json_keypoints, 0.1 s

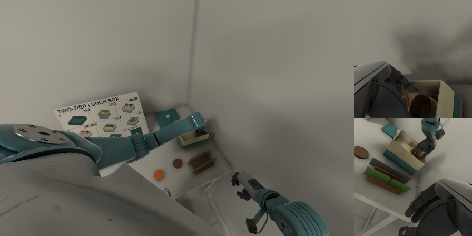R 330 -109 895, 0 0 -100, 79 61 0, 18, tips 15 30 124, 21 63 125, 4 63 125. L 551 149 847, 1 0 -100, -99 -13 -1, 38, tips 15 -10 124, 15 -83 126, 6 -44 72. Base. Head 32 48. Camera 109 42 1443, 56 36 -75, 53 -85 0
{"right": {"points": [330.6, -108.6, 1014.9, 315.3, -120.2, 895.0, 345.3, -97.0, 894.9], "thumb": [15.3, 30.4, 124.1], "index": [21.0, 63.3, 125.3], "middle": [4.1, 63.4, 125.4]}, "left": {"points": [549.9, 149.1, 967.4, 522.5, 145.5, 847.1, 579.8, 152.9, 847.7], "thumb": [15.2, -10.5, 124.3], "index": [15.0, -82.6, 125.6], "middle": [6.2, -43.9, 72.5]}, "base": [0.0, 0.0, 0.000], "head": [0.563, 0.841]}

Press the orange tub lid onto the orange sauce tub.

{"right": {"points": [330.5, -108.6, 1015.0, 315.2, -120.2, 895.1, 345.3, -97.0, 895.0], "thumb": [15.3, 29.8, 124.2], "index": [21.1, 64.0, 124.8], "middle": [3.9, 63.9, 125.0]}, "left": {"points": [538.3, 148.5, 1009.4, 511.1, 145.0, 889.1, 568.0, 152.2, 889.8], "thumb": [15.4, -10.2, 124.3], "index": [15.5, -82.5, 125.6], "middle": [6.3, -43.2, 73.9]}, "base": [-0.2, 0.1, 0.000], "head": [0.561, 0.841]}
